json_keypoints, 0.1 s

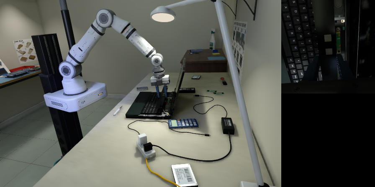R 597 231 76, 9 3 -100, 93 34 9, 35. Base. Camera 1113 -732 505, -54 76 -35, 83 55 -9
{"arm": {"points": [587.0, 228.0, 195.4, 571.6, 221.9, 73.4, 623.2, 241.0, 78.4]}, "base": [0.0, 0.0, 0.000]}

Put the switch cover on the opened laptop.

{"arm": {"points": [600.5, 230.9, 188.3, 584.9, 224.9, 66.6, 633.9, 243.5, 70.7]}, "base": [-0.3, 0.0, 0.000]}
